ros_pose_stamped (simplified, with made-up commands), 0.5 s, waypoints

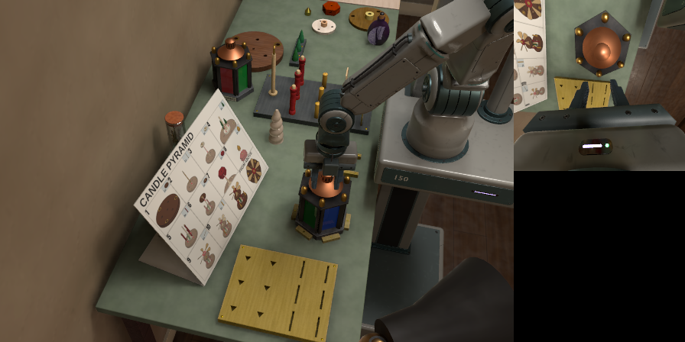R 284 -244 217, 0 -1 -100, -19 98 -1, 40. Base. Camera 1059 -208 1145, -63 -16 -76, -24 97 0
pose: {position: {x: 0.2836, y: -0.2438, z: 0.2166}, orientation: {x: 0.097, y: -0.995, z: 0.003, w: 0.001}}
gripper: {position: 0.0400}
base: {forward: 0.0000, left: 0.0000, turn_left: 0.000}

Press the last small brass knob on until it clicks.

pose: {position: {x: 0.2837, y: -0.2441, z: 0.2422}, orientation: {x: 0.097, y: -0.995, z: -0.002, w: 0.001}}
gripper: {position: 0.0800}
